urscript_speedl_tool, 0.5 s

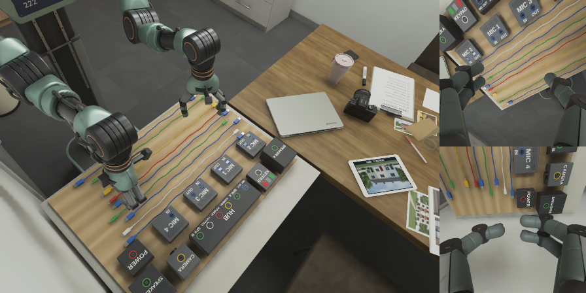R -184 682 274, -9 99 -10, 74 0 -67, 19, tips 0 -19 130, 12 17 130, -12 17 130. L 5 685 561, 5 100 -4, -98 4 -19, 88, tips 0 56 146, 12 -49 147, -12 -49 147. Base. Camera 1006, 7 84 53, 100 -8 0

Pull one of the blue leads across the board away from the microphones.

speedl(in_tool([0.000, 0.000, 0.000, 0.00, 0.00, 0.00]), a=5) # right
rq_move(215) # right
set_thumb([0.000, 0.000, 0.000]) # right
set_index([0.000, 0.000, 0.000]) # right
set_middle([0.000, 0.000, 0.000]) # right
speedl(in_tool([-0.044, -0.120, -0.005, -0.02, -0.19, 1.27]), a=5) # left
rq_move(154) # left
set_thumb([0.000, -0.028, -0.016]) # left
set_index([0.000, 0.038, -0.031]) # left
set_middle([0.000, 0.038, -0.031]) # left
set_base([0.000, 0.000, 0.000])
